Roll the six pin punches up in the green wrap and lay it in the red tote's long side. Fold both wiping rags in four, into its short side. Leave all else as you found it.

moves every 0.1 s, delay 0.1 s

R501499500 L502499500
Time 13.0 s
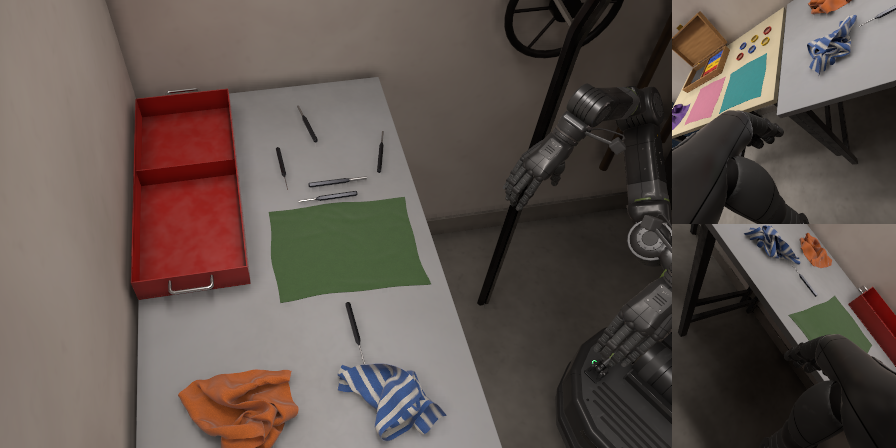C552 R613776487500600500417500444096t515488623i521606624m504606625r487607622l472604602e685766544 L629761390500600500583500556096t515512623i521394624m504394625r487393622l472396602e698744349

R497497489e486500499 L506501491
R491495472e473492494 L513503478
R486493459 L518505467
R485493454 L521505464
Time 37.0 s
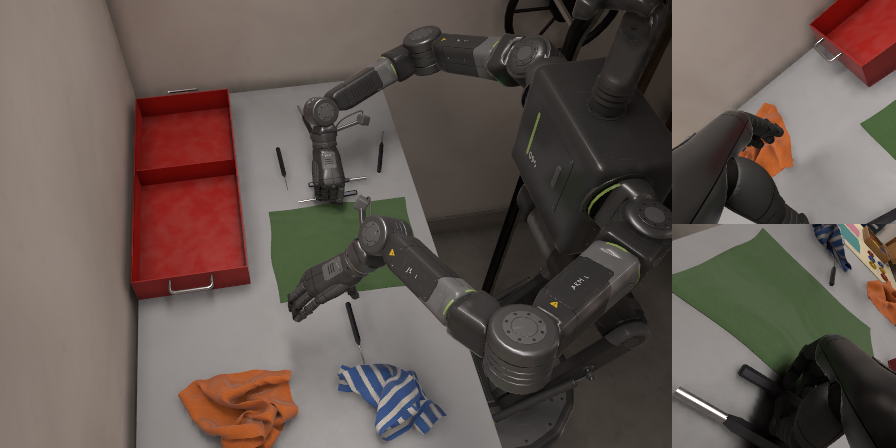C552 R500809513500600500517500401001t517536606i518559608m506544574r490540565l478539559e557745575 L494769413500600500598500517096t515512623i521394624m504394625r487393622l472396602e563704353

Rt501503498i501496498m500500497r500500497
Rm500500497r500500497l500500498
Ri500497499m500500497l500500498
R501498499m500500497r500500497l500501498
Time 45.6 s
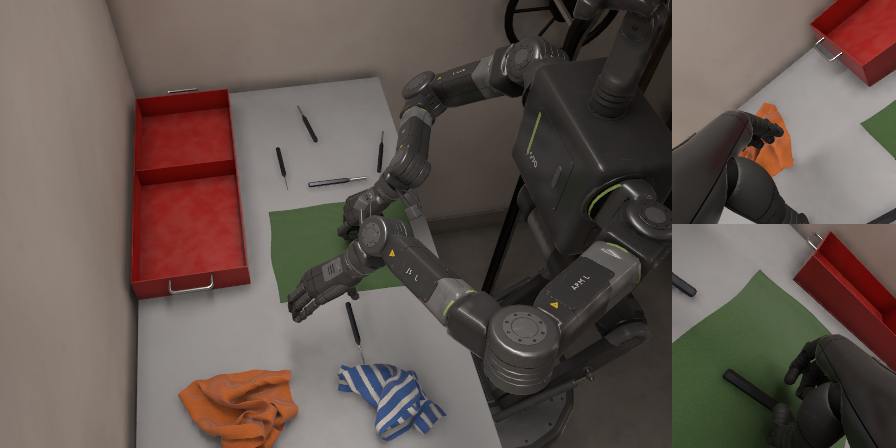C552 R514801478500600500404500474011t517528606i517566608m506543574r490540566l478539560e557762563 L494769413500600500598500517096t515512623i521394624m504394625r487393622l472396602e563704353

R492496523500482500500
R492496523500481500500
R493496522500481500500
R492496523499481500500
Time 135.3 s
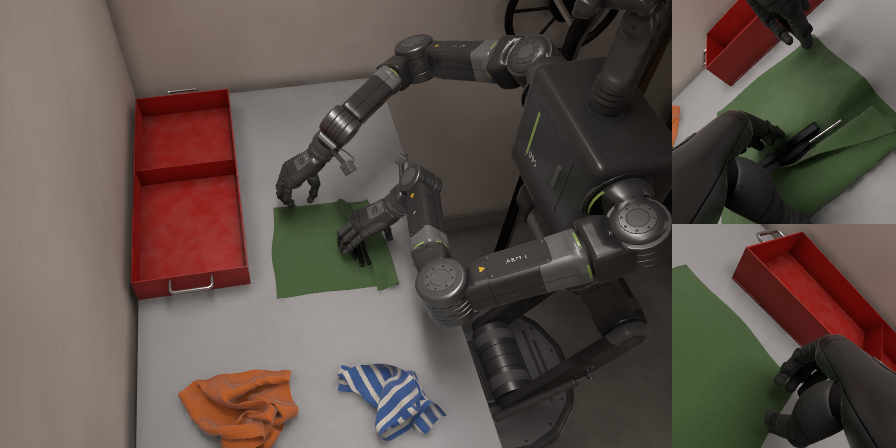C552 R480795498500600500406500466028t515525624i521568625m504568626r488569621l472570610e551747569 L518805477499600500599501512093t515507624i521400626m504398625r488397622l472398604e549745402

Lt500488500i500507499m500512500r500511500l501507503
L502499500t500487500i500508499m500512500r500511500l500509504
L503499500t500486500i500497499m500504500r500511500l500510502
L504499500t500493500i500502500m500502500r500504500l499504501
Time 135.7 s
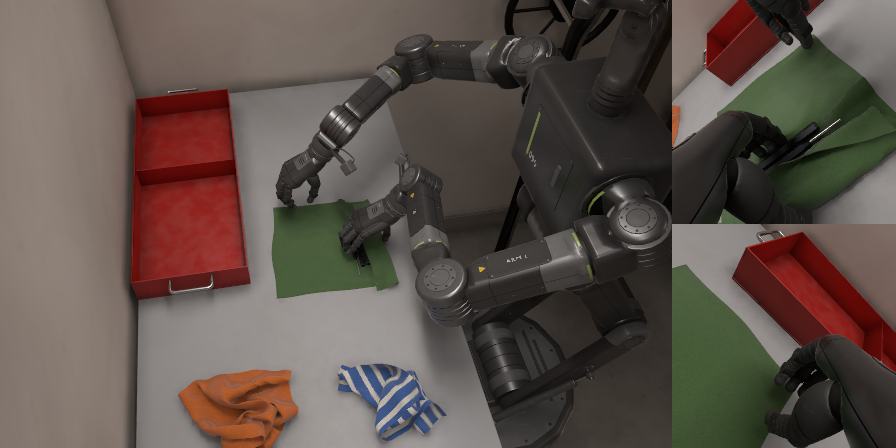C552 R480795498500600500406500466028t515525624i521568625m504568626r488569621l472570610e551747569 L518805477499600500599501512071t515496624i521409625m504410625r488412622l473409609e549745402

L504500500t500491500i500504501m500503500r500502500l500502500
L504500500
Lt500493500r500501500l500501500
L504500500t500493500
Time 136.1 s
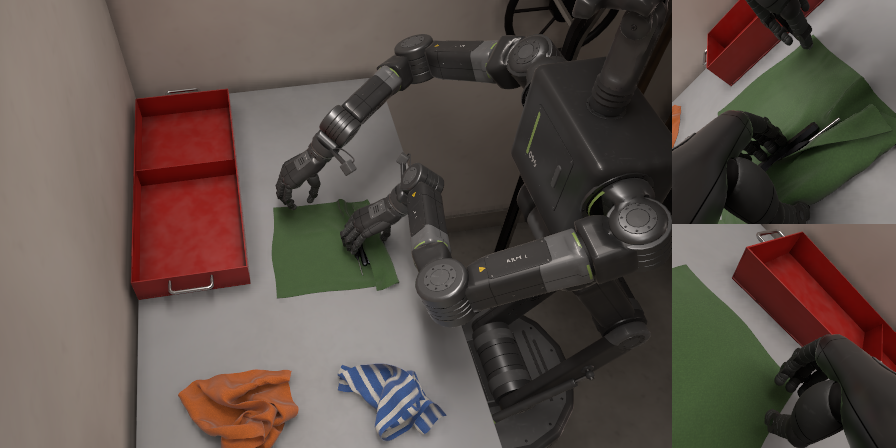C552 R480795498500600500406500466028t515525624i521568625m504568626r488569621l472570610e551747569 L519805477499600500599501512067t515491624i521409626m504410625r487414622l473413609e549745402

L505501500
L505501500
L505501500500500500500
L505501500
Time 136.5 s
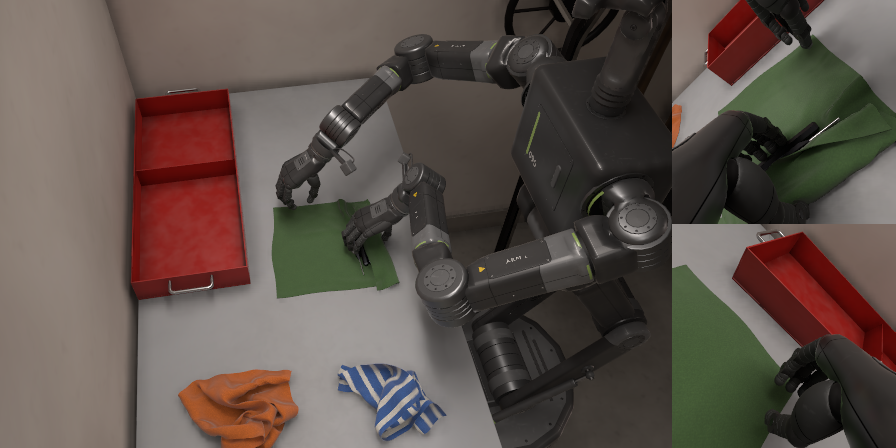C552 R480795498500600500406500466028t515525624i521568625m504568626r488569621l472570610e551747569 L520805477499600500599501512066t515491624i521409626m504410625r487413622l472414609e549746402

L505501500
L505501500
L505501500
hold
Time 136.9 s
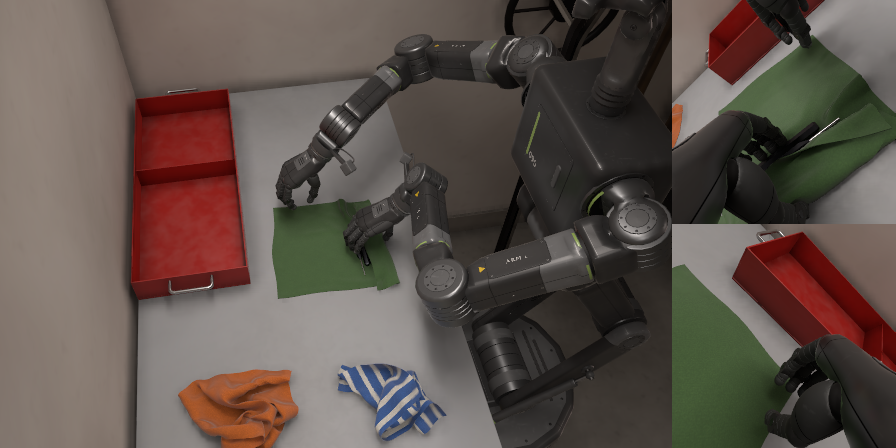C552 R480795498500600500406500466028t515525624i521568625m504568626r488569621l472570610e551747569 L521805478498600500599502512066t515490624i521408626m504410625r487413622l472414609e550746402

hold
hold
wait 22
L502500500501500497500
L501499500501500494500
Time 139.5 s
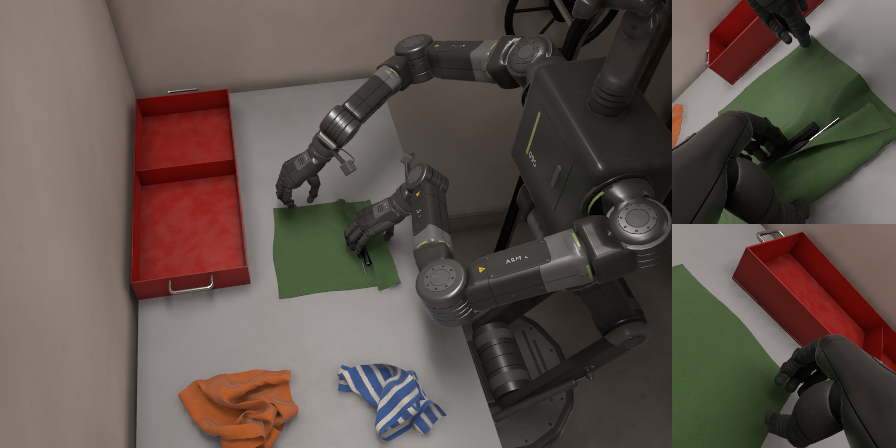C552 R480795498500600500406500466028t515525624i521568625m504568626r488569621l472570610e551747569 L521805478498600500599502512066t515490624i521408626m504410625r487413622l472414609e550746402

L500498499501500492500
L499498499501500492500
L499498499502500493500i500505500
L499498499502500493500t500495500
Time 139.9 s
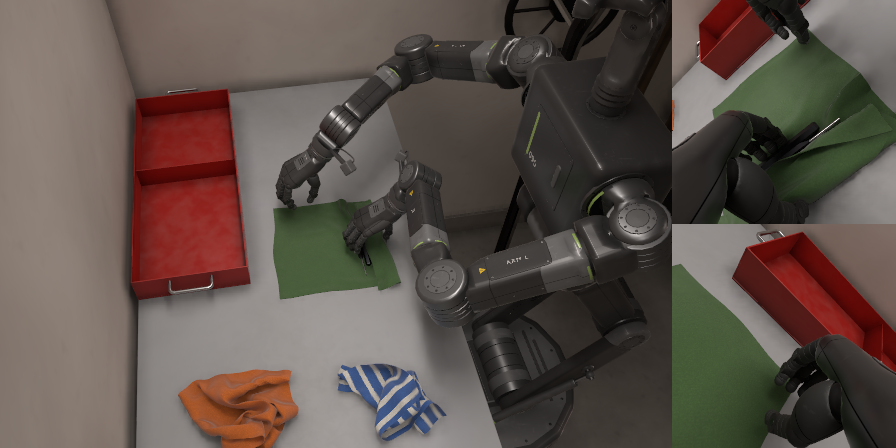C552 R480795498500600500406500466028t515525624i521568625m504568626r488569621l472570610e551747569 L521804478508600501599492513064t515489624i521409626m504410625r487414622l472414609e549745401

L499498499501500493500m500504500l500501500
L498498499501500493500t500495500i500505500m500504500
L498498499501500494500t500495500m500504500l500502500
L498498498501500494500t500496500i500505500m500504500l500502500e498495500
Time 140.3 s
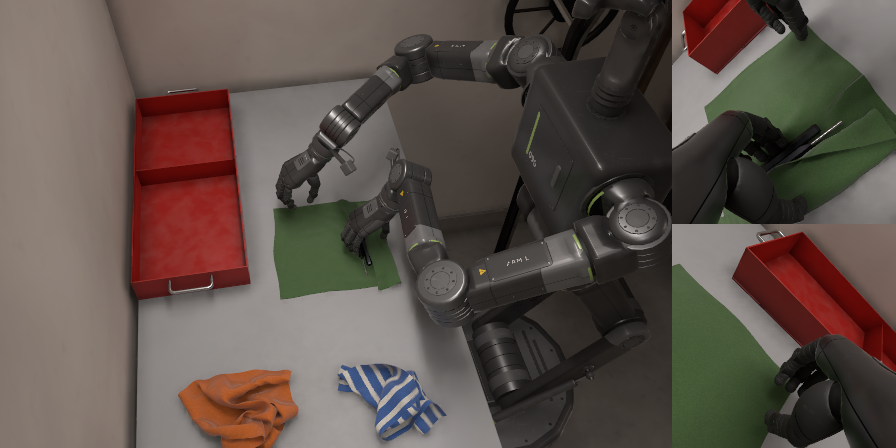C552 R480795498500600500406500466028t515525624i521568625m504568626r488569621l472570610e551747569 L520804478518598502598482512056t515484624i521413626m504414625r487414622l472415609e549745401

L498498498501500495500t500496500i500505500m500504500l500503500
L497498498501500495500i500505500m500504500l500503500
L497498499501500495500t500496500i500505500m500504500l500503500
L497498499501500495500t500496499m500504499l500503500
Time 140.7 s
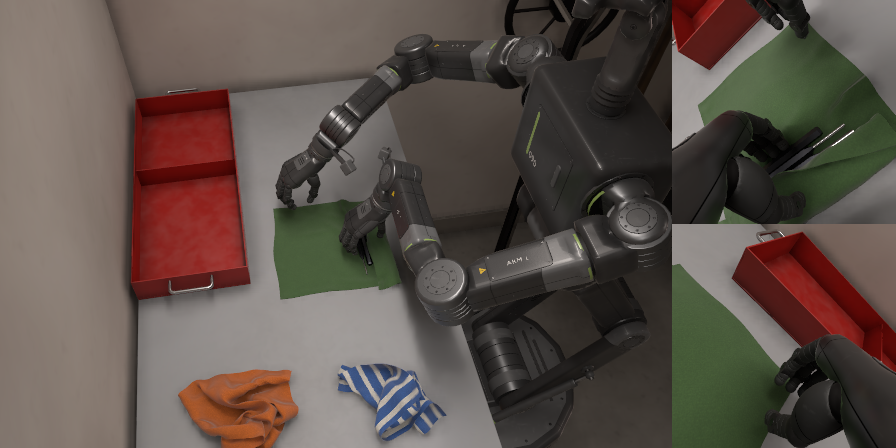C552 R480795498500600500406500466028t515525624i521568625m504568626r488569621l472570610e551747569 L519803477525597503596475512048t515480624i521417626m504418625r487414622l472419609e549743401

L498498499501500495500t500496499i500505499m500504499l500503500
L498498499501500495500t500497499m500504499l500504500
L498498499501500495500t500498500i500504500m500504500
L497498499501500495500t500498500i500503500
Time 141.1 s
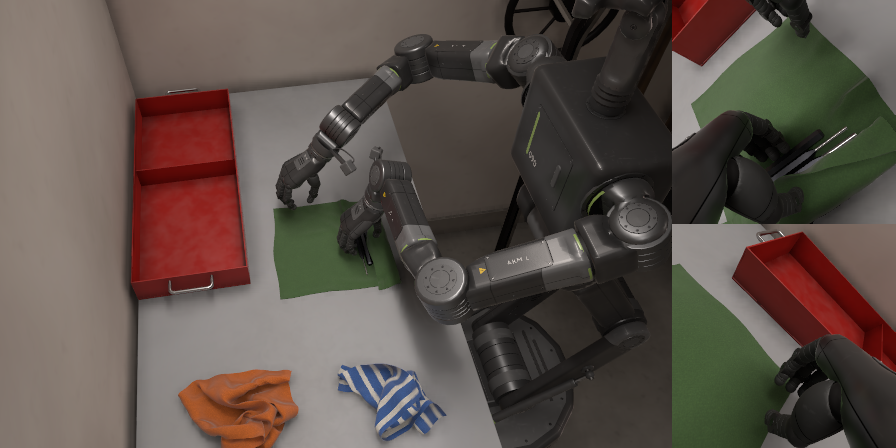C552 R480795498500600500406500466028t515525624i521568625m504568626r488569621l472570610e551747569 L518803477532595504594468512039t515476623i521421625m504422625r487414622l472423609e549743402

L497498499501500495500t500498500i500503500l500502500
L498498499500500495500t500497500i500503500m500502500l500502500
L499498499t500506501r500511500l500499500
hold
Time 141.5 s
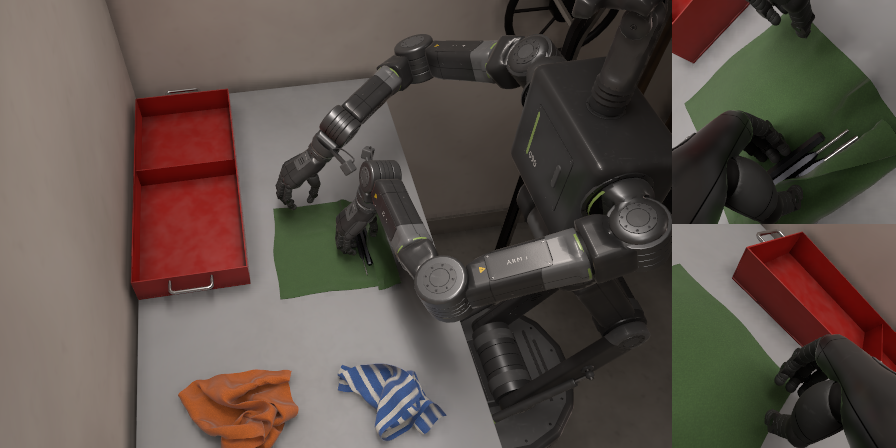C552 R480795498500600500406500466028t515525624i521568625m504568626r488569621l472570610e551747569 L516802477539592505591461512034t515473624i520424625m504425625r487415622l472425609e548743403

Lm500501501
Li501501500
hold
hold
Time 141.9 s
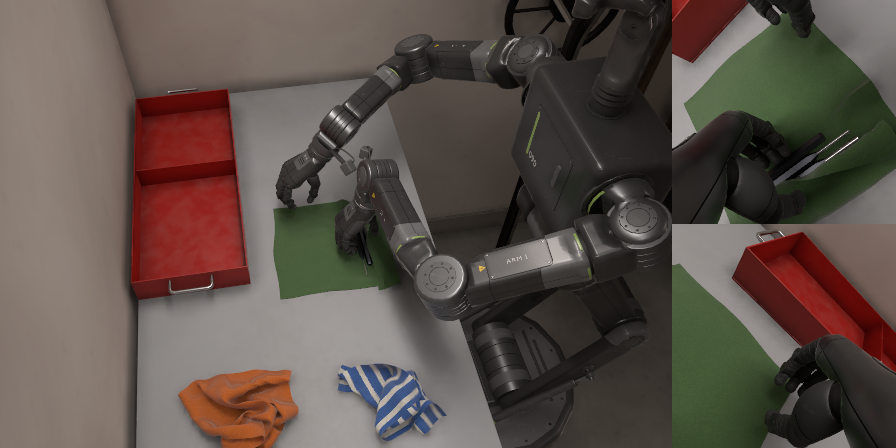C552 R480795498500600500406500466028t515525624i521568625m504568626r488569621l472570610e551747569 L516802477539592505591461512039t515480624i521425625m504426626r488425622l472423609e548743403

R499500500t500497500i500503500m500503500r500503500l500503500 L502494498500501506500t500503500i500498500m500498500r500498500l500498500
R498500501t500492500i500508500m500508500r500508500l500509500 L502488496499501511500
R497500500i500508500 L501486489499502514500
R497500500 L499489481498503514500
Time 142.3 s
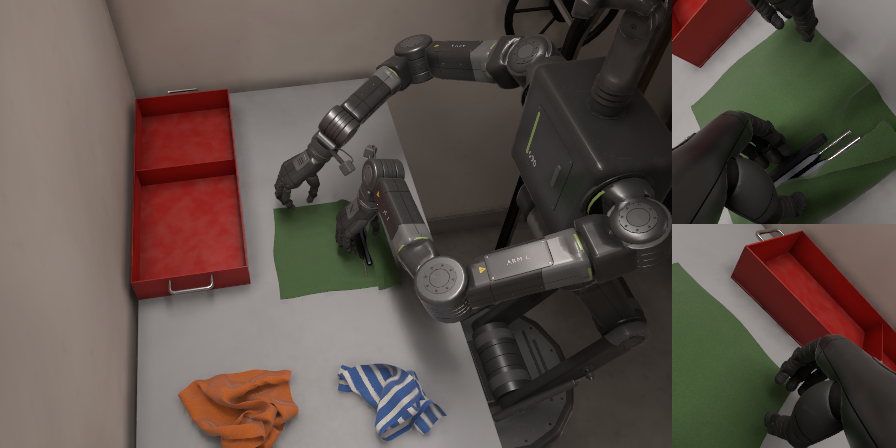C552 R479795499500600500406500466037t515521624i521573625m504573626r488574621l472576610e551747569 L516800476530595504595470511043t515482624i521424625m504424626r487424622l472422609e548741399

R497501499r500502500 L497492469499506514500e503492467
R496501500 L495494461499507513500e507491459
R496501499 L494496455499508512500e511492454
R496501499 L491497458499508511500e513494458
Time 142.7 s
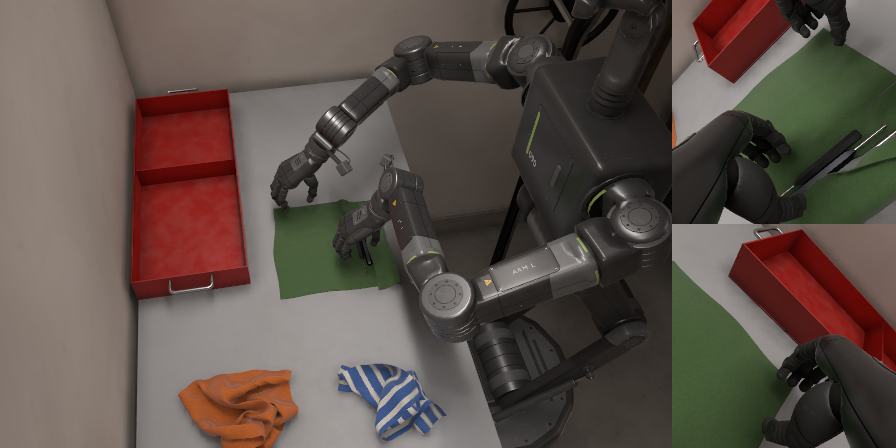C552 R477796499500600500406500466043t515518624i521576625m504576626r488577621l472579610e550747568 L513797463511599501599489503044t515483624i521424625m504424626r487423622l472422609e550738383

R496503499 L480499466500506509500e510494470
R495503499 L467501475500504506500
R495503498500500501500 L457503485500501503500
R495504498 L453504489
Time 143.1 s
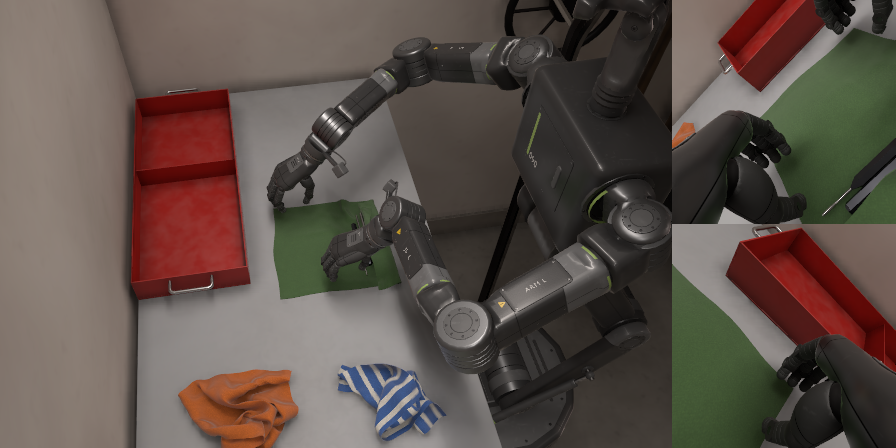C552 R475798498500600500406500466044t515518624i521576625m504576626r488577621l472579610e549748566 L502797451500600500600500495044t515483624i521424625m504424626r488423622l472422609e553736375

R495504497 L452505492500500501500e493497514
R496504497500500501500 L453505492e492497517
R497505497 L460506493e493499517
R498508497 L471507495e495503515
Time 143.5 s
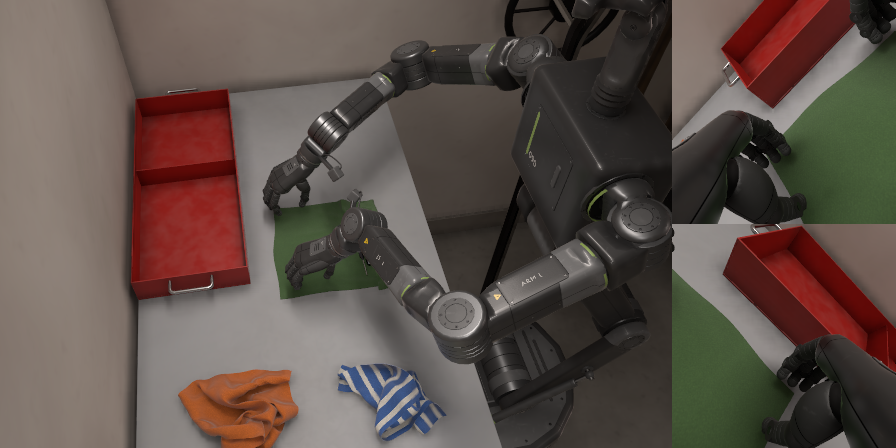C552 R472800498499600500406499466044t515518624i521576625m504576626r488577621l472579610e548749565 L483800448500600500600500495044t515483624i521423625m504424626r487423622l472422609e550736382

R498509498 L484509497e498505510
R500510499 L495510499e500506506
R501508499 L501509500e502506503
R501506499 L502507500e502505502
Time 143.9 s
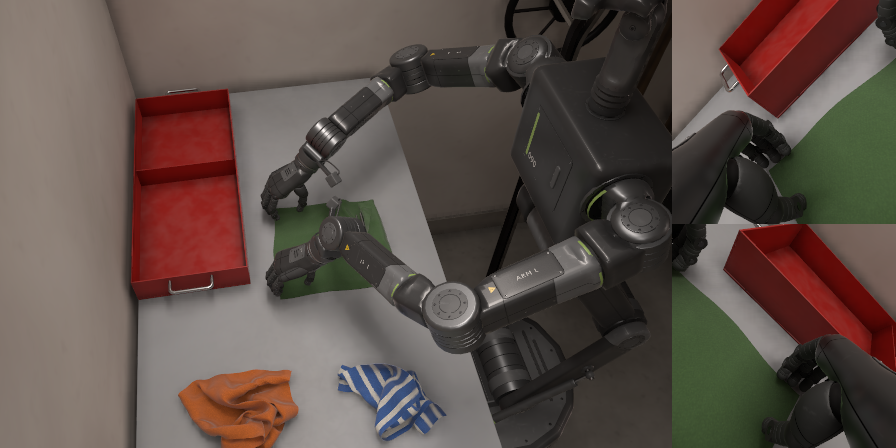C552 R471804497499600500406499466044t515518624i521576625m504576626r488577621l472579610e549751563 L477804447499600500600501495044t515483624i521423625m504424626r488423622l472422609e550738385

R501504500 L501505499e501503502
R502505500 L501504499500500501500e500502502
L501503499m500499500
hold
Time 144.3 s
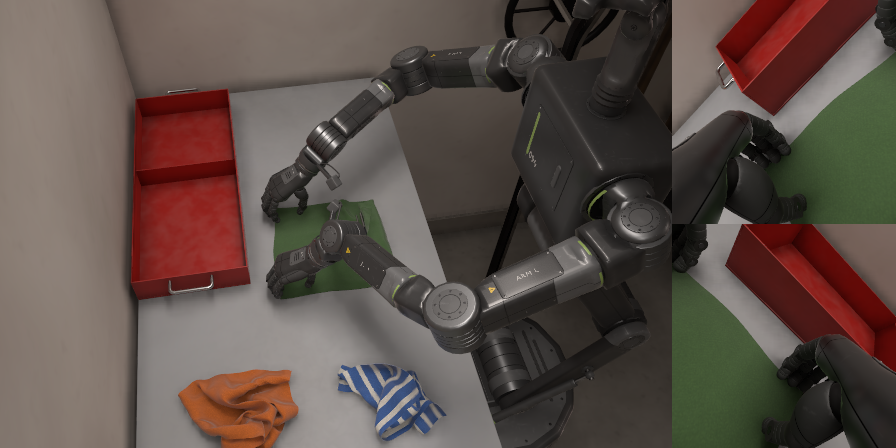C552 R471806497498600500406498466044t515518624i521576625m504576625r488577621l472579610e549751563 L477806447498600500600502496044t515483624i521423625m504424625r487423622l472422609e550738385

Rt500499500m501500500
hold
Lt500499500
Rt500504500i500495500m500495500r500495500l500496500 L502503499t500495500i500505500m500505500r500506500l500504500
R503503500 L503503499
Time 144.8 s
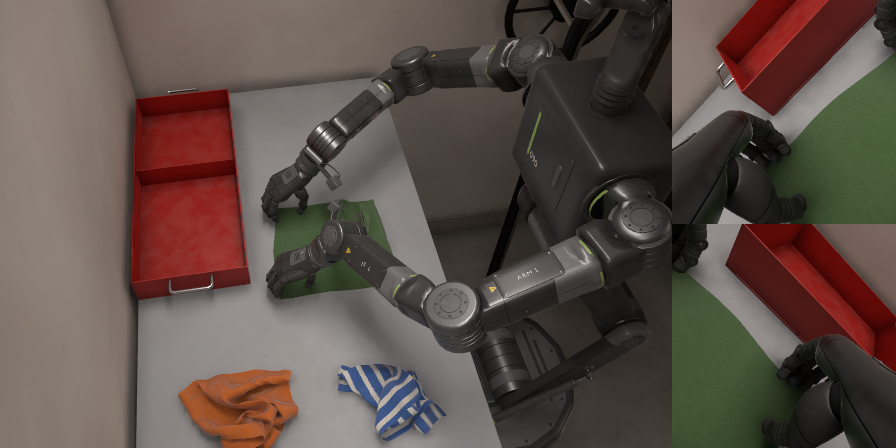C552 R471806497499600500406498466043t515518624i521576625m504576625r488576621l472578610e549751563 L477806447499600500600501495044t515483624i521424625m504425625r488424622l472422609e550738385

R504503500i500495500r500495500 L504503499m500505500r500506500l500505500
R504503501t500504500i500495500m500495500r500495500l500496500 L504503498t501495500i500504500m500505500r500506500l500505500
R504503501t501504500i500495500m500495500r500495500l500496500 Lt501495500i500504500m500505500r500506500l500505500
R504503501i500495500m500495500r500495500l501496500 L503503498i500504500m500505500r500506500l501505500
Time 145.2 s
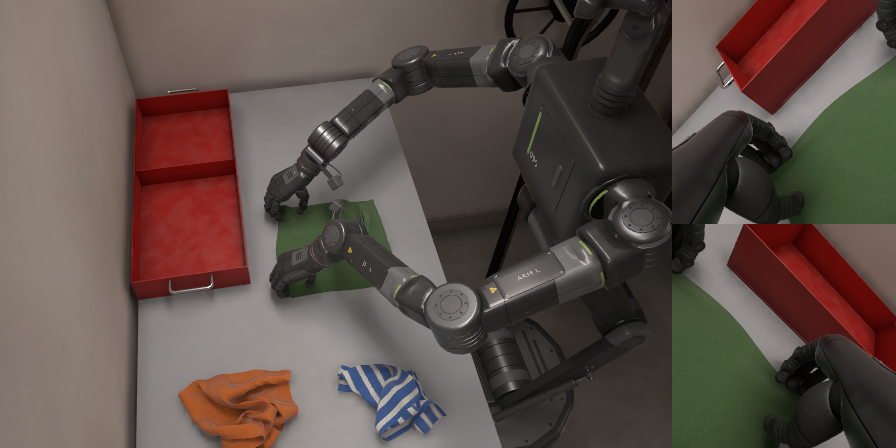C552 R472806497499600499406498466033t514521624i521570625m504569625r488569621l472573610e549751564 L478806448498600500600502495033t514479624i521430625m504432625r488433622l472429609e550738385

R504503501t501504500i500495500m500495500r500495500l501495500 L504503498t501495500i500505500m500505500r500506500l501505500
R504503501t501504500i500495500m500495500r500495500l500495500 L504503498t501495500i500505500m500505500r500506500l500505500
R504503501500501500500i500494500m500495500r500495500l500495500 L504503499t501495500i500505500m500505500r500506500l500505500
R505503501t500504500i500494500m500495500r500495500l500495500 L504503499t501495500i500505500m500505500r500506499l500505500
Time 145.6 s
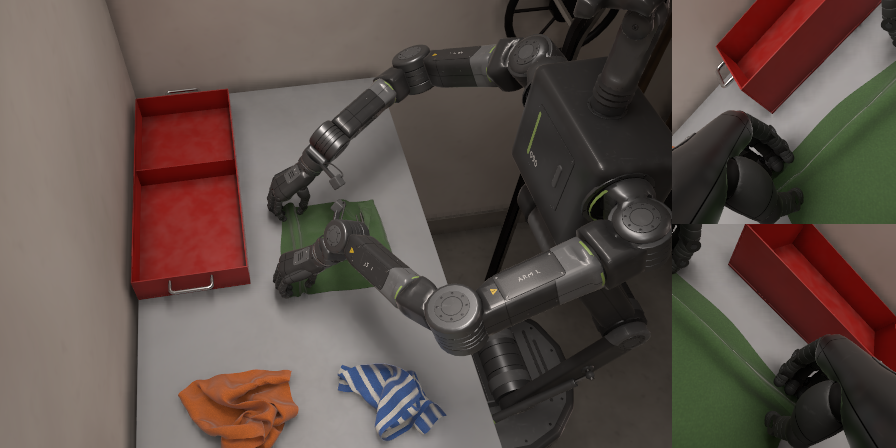C552 R473806498498600499406498466024t515525624i521565626m504563625r488563621l472567610e550751564 L479806447498600500600502495024t514476624i521436625m504437625r488440622l472435609e550739384

R505503501t500504500i500494500m500495500r500495500l500494500 L504503499t501494500i500505500m500505500r500506499l500506500
R505503501t500504500i499493499m500495500r500495500l500494500 L504503499t501494500i500505500m500505500r500506500l500506500
R504503502t501504500i499493499m500495500r500495500l500494500 L504503499t501494500i500505500m500505500r500505500l500506500
R504503502t501504500i500494499m500495500r500495500l500494500 L504503498t501494500i500505500m500505500r500505500l500506500
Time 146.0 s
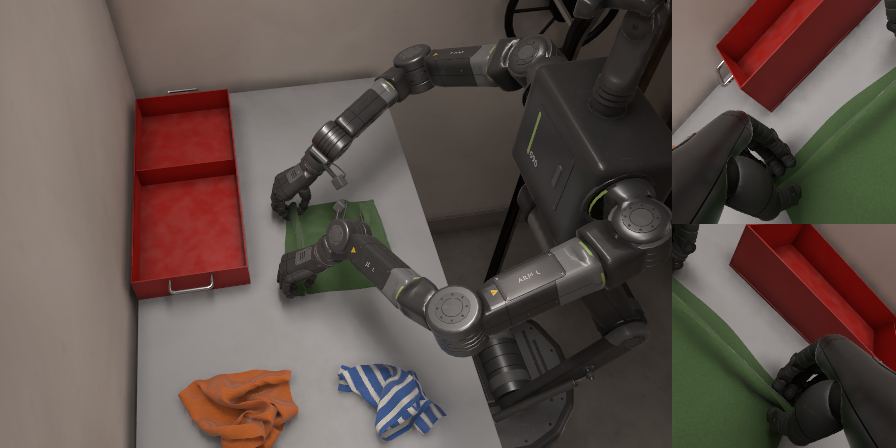C552 R474806498498600499406498467012t514530624i521558625m504557625r488557622l472560610e551751565 L480806448498600500600502495013t514470625i521441626m504443625r487447622l472442609e551739384

R504503502t501504500i500495500m500495500r500495500l500494500 L505503498t501494500i500506500m500505500r500505500l500506500
R504503502t501504500i500496500m500495500r500495500l500494500 L505503498t501494500i500506500m500505500r500504500l500506500
R504503501t501504500i500496500m500495500r500495500l500494500 Lt501494500i499507500m500506500r500503500l501505500
Rt500504500i500495499m500495500r500495500l501494499 Lt500494500i499507499m500506500
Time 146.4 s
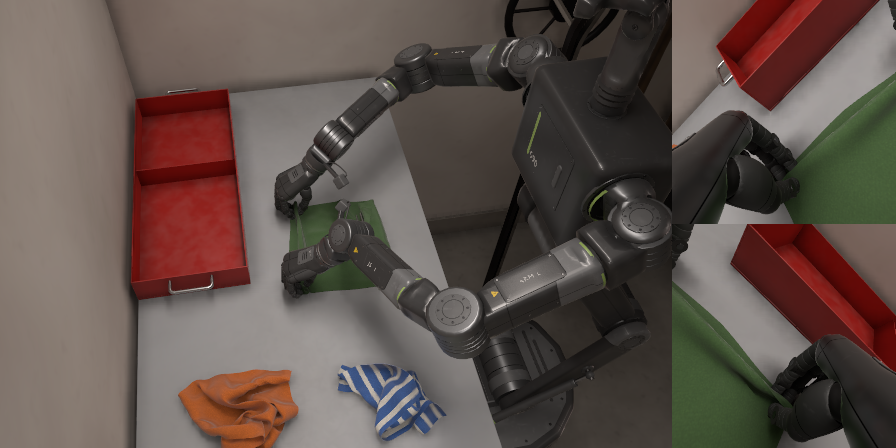C552 R475806498498600499406498467002t515534624i521552625m504551625r488551622l472553610e551751566 L481806448498600500600502495001t515464625i522446626m504449626r487452622l472449610e551739383

Rt500504500i500495499m500495500 Lt500493500i499507498
Rt500504500 Lt500492499
Rt500505500m499500500 Lt502482494i499510496m500506497
Rt501503500i499500500m500499500 Lt504467484i498519491m501510494
Rt502518494i499491497m500495498 Lt506456474i497525487m502514492
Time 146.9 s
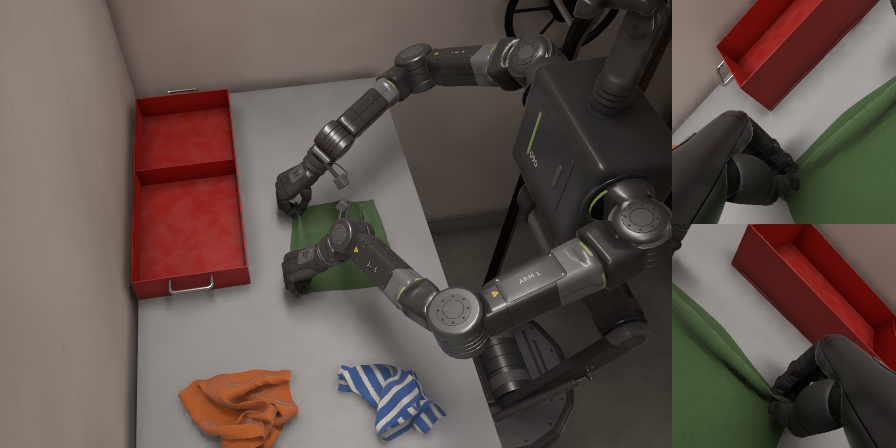C552 R475805498498600499406498467000t514536625i521551626m504549626r488547622l473549609e551751566 L481805448498600500600502495000t515461625i521450626m504452626r487453622l473451610e551739383

Rt504532485i498482492m501490495
Rt506542477i497476488m501487493 Lt506458475
Rt506540477 Lm502512493
hold
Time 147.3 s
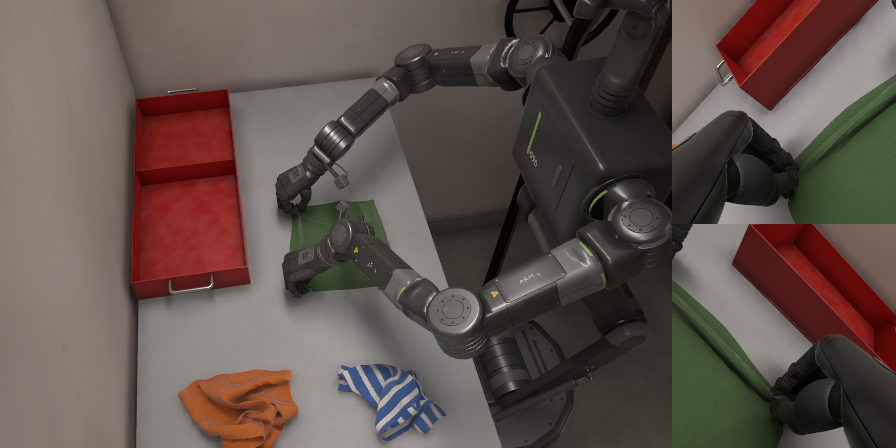C552 R475806498498600499406498467000t515539624i522550626m504547625r488547622l473549609e551751566 L481806448498600500600502495000t516459625i522449626m503453625r487453622l473451610e551739383

Rt506539477m501488493
Ri496476488
hold
hold
